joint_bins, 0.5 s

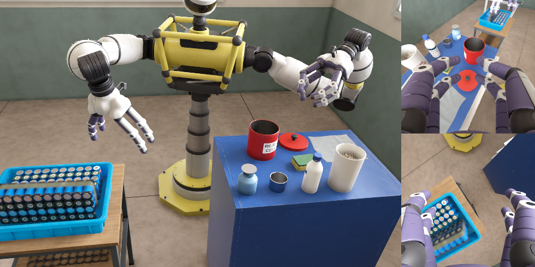R joints 105 11 -86 45 108 -112 -39, 832 -154 250, -23 9 -97, 21 98 4, 202, tips 30 -116 234, 29 117 235, -29 117 235, -29 -117 235. L joints 2 68 53 124 -70 92 -97, 502 570 368, 62 -53 -57, -65 -76 0, 42, tips 29 34 234, 29 -34 235, -29 -34 234, -29 34 235. Torso joints 437. Camera 1875 354 1008, -82 -15 -55, -20 98 3

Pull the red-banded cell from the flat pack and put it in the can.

132 141 108 148 89 136 67 255 128 128 128 128 128 128 128 128 128 128 128 128 128 127 128 128 128 128 128 53 128 128 128 128 128 128 128 128 128 128 128 128 129
